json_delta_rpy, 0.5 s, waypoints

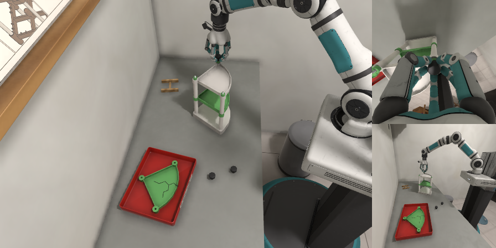R 664 -229 292, 0 0 -100, -98 -21 0, 28, tips 0 -21 146, 21 -6 146, 12 18 146, -14 18 146, -21 -7 147. Base. Camera 233 787 1110, 34 -54 -77, -88 -48 -5

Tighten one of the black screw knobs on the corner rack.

{"arm": {"position": {"x": 0.4, "y": -0.6, "z": 0.4}, "rotation": {"roll": -0.2, "pitch": 0.2, "yaw": 58.7}, "grip": 0.22, "thumb": {"thumb_x": 0.0, "thumb_y": -3.8, "thumb_z": -0.1}, "index": {"index_x": 3.8, "index_y": -2.0, "index_z": 0.0}, "middle": {"middle_x": 3.0, "middle_y": 2.9, "middle_z": 0.1}, "ring": {"ring_x": -2.1, "ring_y": 3.0, "ring_z": -0.5}, "little": {"little_x": -3.5, "little_y": -1.1, "little_z": -0.5}}, "base": {"forward": 0.0, "left": 0.2, "turn_left": 0.0}}
